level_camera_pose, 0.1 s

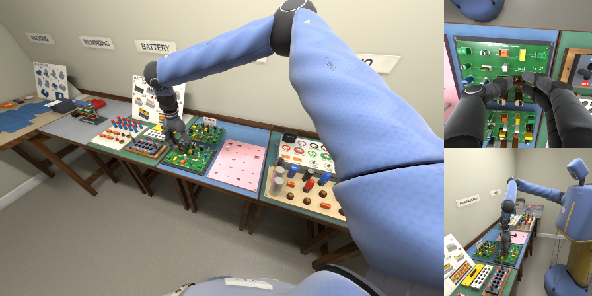R -220 522 572, 1 100 0, -94 1 34, 15, tips 0 -20 177, 15 17 178, -15 18 178. Base. Head -7 43. Camera 1424, 0 69 73, 100 0 0
R445631393501600500406501534015t500500500i500500500m500500500 B500500500 E500500

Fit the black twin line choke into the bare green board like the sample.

R436634394500600500406500534000t500504498i500496499m500497499 E501500
